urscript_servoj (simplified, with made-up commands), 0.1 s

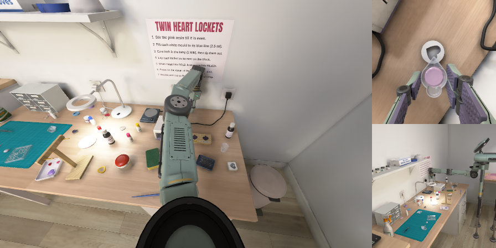R joints -16 96 102 34 83 95 -137, 916 23 44, -8 14 -99, 87 50 1, 41. Torso joints 593. Base. Head 4 45. Camera 238 5 575, 70 5 -71, 7 -100 0
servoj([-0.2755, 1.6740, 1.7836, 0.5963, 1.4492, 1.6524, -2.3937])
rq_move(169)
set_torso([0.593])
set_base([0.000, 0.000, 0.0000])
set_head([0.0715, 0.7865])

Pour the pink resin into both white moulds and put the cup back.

servoj([-0.4644, 1.6810, 1.7203, 0.8563, 1.4079, 1.5546, -2.4710])
rq_move(171)
set_base([0.000, 0.000, 0.0004])
